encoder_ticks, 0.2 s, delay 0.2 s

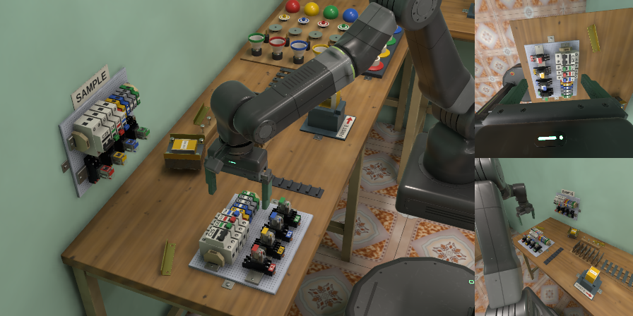R joints -56 43 63 0 74 146, 448 454 200, 1 0 -100, 100 0 1, 110. Torso joints 465. Base. Camera 48 1303 1058, 33 -70 -63, -92 -40 -3
1414,2541,2762,2046,2885,3709,110,465,0,0,2048

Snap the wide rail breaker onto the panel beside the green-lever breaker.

1401,2510,2782,2047,2899,3721,110,465,0,0,2048
